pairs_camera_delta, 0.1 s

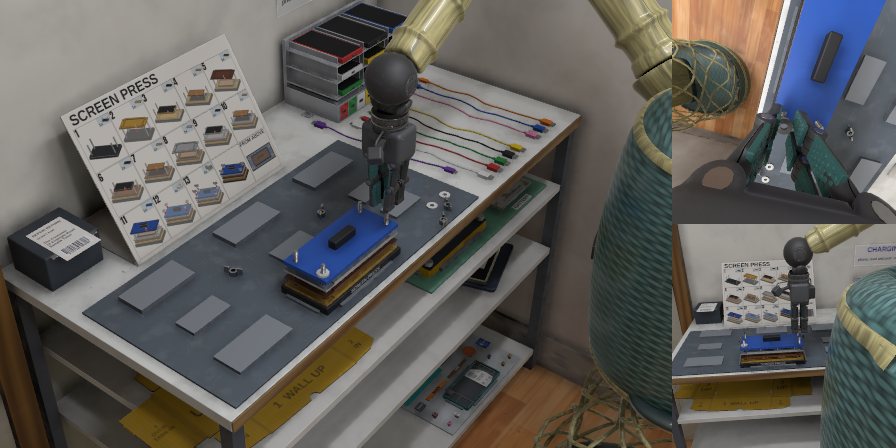R 90 -51 1706, 0 81 59, -79 -36 50, 17. Base. Camera 1107, 0 -81 -59

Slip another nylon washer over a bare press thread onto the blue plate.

position x=+0 y=+6 z=+4 rotation rx=+0.0 ry=+0.0 rz=-0.1 grip=-17 | base forward=+0 left=+0 turn_left=+0.0
